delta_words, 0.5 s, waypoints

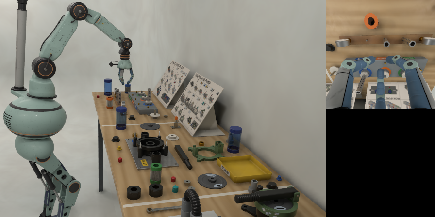R -231 474 2049, 0 100 -1, 27 1 96, 30, tips 0 -23 146, 20 12 147, -20 12 147. Base. Camera 641, 2 30 95, 100 -5 0

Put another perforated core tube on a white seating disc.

R left 33 down 36 away 9 tipaway 0 open 1t500500500i500500500m500500499 B500500500
